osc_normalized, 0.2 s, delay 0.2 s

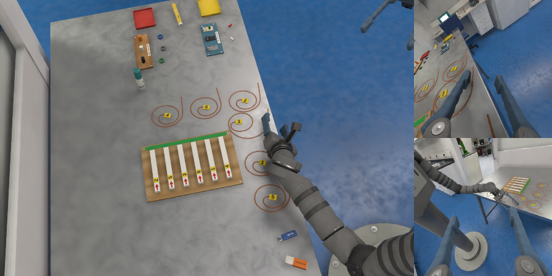R 349 -306 286, 17 89 -43, 98 -21 -6, 124. L 595 -93 -4, 40 -80 -44, -82 -10 -57, 62. Camera 340 752 1326, 28 -45 -85, -91 -42 -8

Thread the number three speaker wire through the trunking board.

[0.000, 0.000, 0.000, 0.000, 0.000, 0.000, -1.00, -0.016, -0.002, 0.011, 0.000, 0.007, 0.011, 0.43]
